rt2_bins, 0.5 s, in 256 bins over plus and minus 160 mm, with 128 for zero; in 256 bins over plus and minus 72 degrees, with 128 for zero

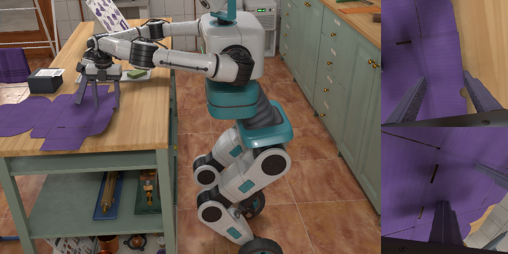R 657 -49 18, 31 61 -73, -14 79 60, 0. L 531 8 23, 6 -1 -100, -99 9 -6, 72. Base. Camera 254 1517 762, -3 -87 -50, -100 6 -4

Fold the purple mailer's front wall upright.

0 128 128 128 128 128 128 255 132 128 147 128 128 128 115 128 128 128
